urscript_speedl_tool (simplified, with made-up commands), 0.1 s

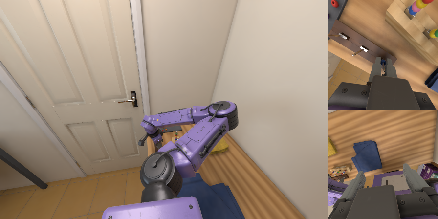R 299 139 -11, 0 100 0, 10 0 -99, 94. L -35 569 458, 19 97 12, 55 -1 -84, 14. Base. Head 84 33. Camera 635, 0 55 84, 100 0 0

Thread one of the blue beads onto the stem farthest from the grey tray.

right: speedl(in_tool([0.000, 0.000, 0.000, 0.00, 0.00, 0.00]), a=5)
right: rq_move(0)
left: speedl(in_tool([0.001, -0.008, 0.012, 0.00, 0.00, 0.00]), a=5)
left: rq_move(228)
set_base([0.000, 0.000, 0.00])
set_head([0.00, 0.00])
